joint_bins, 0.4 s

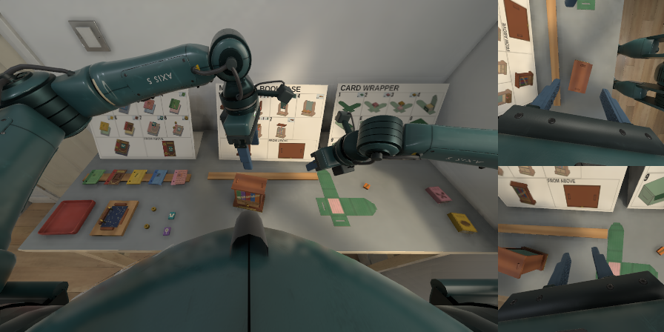R joints 93 63 -103 131 -119 65 59, 428 -204 165, 44 13 -89, 27 -96 0, 40. L joints 91 21 -80 103 -84 90 -19, 400 -6 250, -3 -17 -98, -98 21 -1, 75. Torso joints 418. Base. Head 0 50. Camera 107 0 542, 65 0 -76, 0 -100 0

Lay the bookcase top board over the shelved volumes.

done
